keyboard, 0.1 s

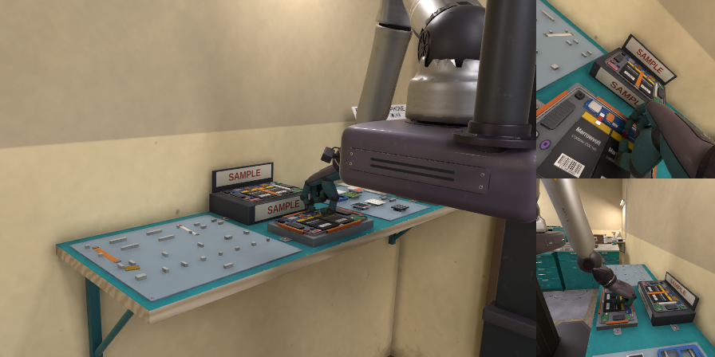R 133 334 1142, -1 100 0, -70 0 71, 9, tips 18 30 107, 18 63 108, 6 45 65, -10 41 58, -21 41 52. Base. Camera 355, 1 21 98, 100 -3 0

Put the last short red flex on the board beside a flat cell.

> z5 thumb -1 -2 0 index -1 2 0
